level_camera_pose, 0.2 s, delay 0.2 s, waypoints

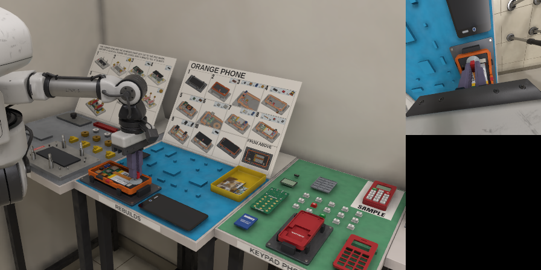R -161 489 898, 1 100 -1, -59 0 -81, 9. Base. Camera 550, 1 39 92, 100 -3 0
R460622475501600499441500419009 B500500500

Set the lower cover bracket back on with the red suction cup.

R459623475501600499440500420000
